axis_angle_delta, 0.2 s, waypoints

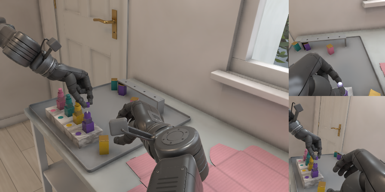R 431 -185 158, -9 71 -70, 66 57 50, 36, tips 15 21 124, 21 72 125, 4 72 125, -12 73 122, -28 75 109. L 464 23 131, 14 -48 -87, -96 -28 0, 2, tips 15 -33 125, 16 -56 126, 6 -44 66, -10 -42 59, -21 -40 54. Base. Camera 149 -551 472, 62 65 -44, 74 -68 5

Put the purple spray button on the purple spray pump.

right position: 0.0 0.0 0.0; gripper: 3.7; thumb: 0.0 0.0 0.0; index: 0.0 0.0 0.0; middle: 0.0 0.0 0.0; ring: 0.0 0.0 0.0; little: 0.0 0.0 0.0
left position: -0.7 -0.5 -0.4; rotation: 0.00 0.14 -0.99 1.0; gripper: 0.0; thumb: 0.0 -0.8 -0.2; index: 0.1 0.8 -0.3; middle: 0.0 0.0 0.2; ring: 0.0 0.1 0.1; little: 0.1 0.0 0.0
base: 0.0 0.0 0.0
